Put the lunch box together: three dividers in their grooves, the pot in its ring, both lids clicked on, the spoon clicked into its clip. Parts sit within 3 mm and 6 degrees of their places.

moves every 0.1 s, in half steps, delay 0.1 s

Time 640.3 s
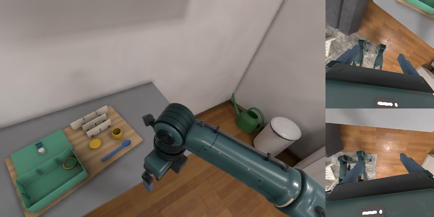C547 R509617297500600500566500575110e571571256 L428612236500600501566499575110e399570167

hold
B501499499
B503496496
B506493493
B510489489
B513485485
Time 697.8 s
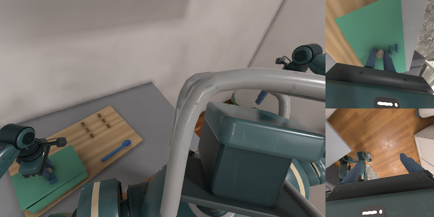C547 R622617374500600499597500523110e649570305 L408659311500600495520495402021e399613239

L500500496
L500500496
L499502497506500501500
L501506498510502502500e510516478
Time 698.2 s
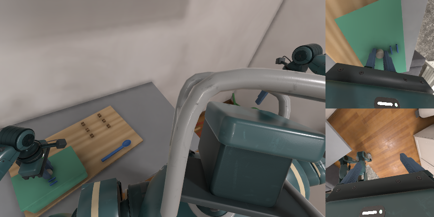C547 R622617374500600499597500523110e649570305 L408660310500600496521496402021e400614238

L500508500
L500508500502500501500
L500508500
L500506500
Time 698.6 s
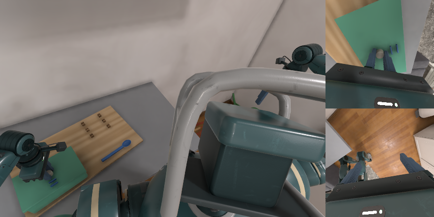C547 R622617374500600499597500523110e649570305 L408662310499600500520500402021e401616235

hold
hold
L500512500
L500520500
L500526500
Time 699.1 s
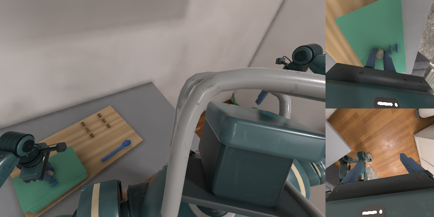C547 R623617374500600500597500523110e649570305 L408662310499600501520501402021e401616235

L500532500
L498532499
L498530499
L498524499
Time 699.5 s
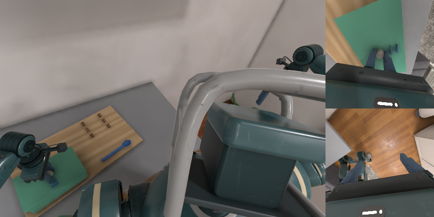C547 R623617374500600500597500523110e649570305 L408662310498600501520501402021e401615235

L500516500
L500510500
L500504500
hold
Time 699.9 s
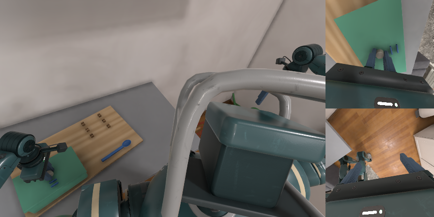C547 R623617374500600500597500523110e649570305 L408662310499600501520501402021e401615235

hold
L500504500499500497510
hold
hold
hold
